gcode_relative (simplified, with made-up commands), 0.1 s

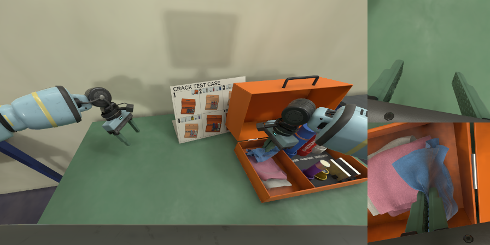R 458 -364 92, 2 1 -100, 99 17 2, 4. L 506 234 115, -10 -35 -93, -97 26 1, 70. Base. Head 0 44. Camera 148 0 549, 72 0 -70, 0 -100 0

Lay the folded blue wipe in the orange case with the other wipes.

T1 G91 G1 X-5.2 Y-0.9 Z-4.0 A0.0 B0.0 C0.0 S5.1
